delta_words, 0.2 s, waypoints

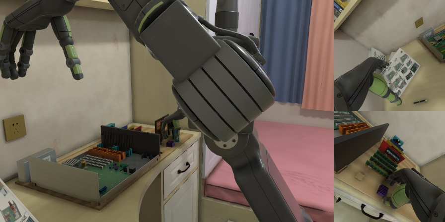R 17 473 1343, 0 100 0, -89 0 45, 38, tips 15 20 124, 23 73 125, 6 73 125, -10 40 66, -21 39 60. L -206 57 500, 0 100 2, 96 0 -27, 96, tips 15 12 123, 21 -106 124, 4 -106 125, -13 -107 122, -28 -104 102. Base. Camera 531, 0 25 97, 100 1 0

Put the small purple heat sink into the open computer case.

R left 1t500500500i500500500m500500500r500500500l500500500 L right 0 B500500500
